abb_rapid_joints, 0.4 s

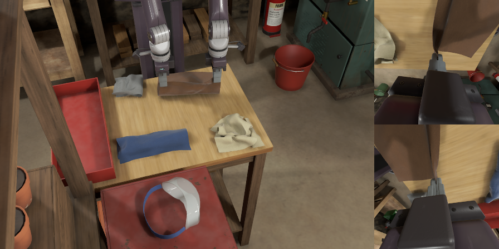R joints -13 55 13 89 0 23 -70, 476 -93 889, -1 0 -100, 99 -13 -1, 2. L joints -10 50 30 69 1 31 -89, 510 111 889, 0 -1 -100, -99 14 0, 2. Torso joints 811. Base. Camera 1597 -250 1874, -66 14 -74, 24 97 -3
T_ROB_R: MoveAbsJ [-13.0,55.4,12.9,89.1,0.1,23.2,-69.8], vmax, fine, tool0;
T_ROB_R: g_MoveTo 2.5;
T_ROB_L: MoveAbsJ [-9.7,50.5,29.6,68.9,0.6,31.0,-88.6], vmax, fine, tool0;
T_ROB_L: g_MoveTo 1.9;
Set_torso [811.0];
Set_base [0.0,0.0,0.0];

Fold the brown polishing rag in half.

T_ROB_R: MoveAbsJ [-13.1,55.2,13.1,89.6,0.1,22.8,-69.6], vmax, fine, tool0;
T_ROB_R: g_MoveTo 1.2;
T_ROB_L: MoveAbsJ [-9.7,50.2,29.7,69.2,0.6,30.9,-88.5], vmax, fine, tool0;
T_ROB_L: g_MoveTo 0.0;
Set_base [0.1,-0.1,0.0];
